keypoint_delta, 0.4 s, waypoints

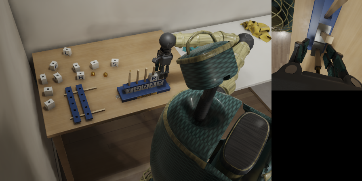R 218 1046 1091, -1 100 0, -36 0 93, 56. Base. Camera 1178, 5 75 67, 100 -6 0

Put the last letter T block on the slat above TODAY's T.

R500473501503499496497500503
